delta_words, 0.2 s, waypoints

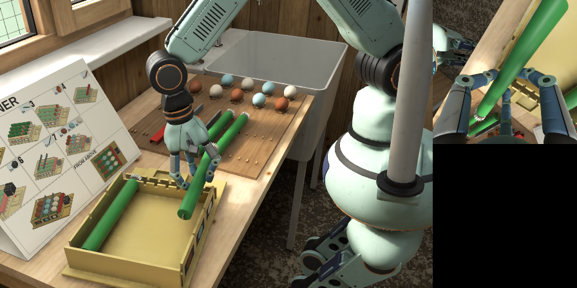R -39 551 714, 23 97 -5, -94 23 23, 40, tips 0 -23 147, 25 18 149, -25 18 148. Base. Camera 650, 0 55 84, 100 0 0

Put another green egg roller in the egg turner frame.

R left 7 up 4 near 21 tipnear 2 tipright 9 close 15t500510496i496494498m504494498
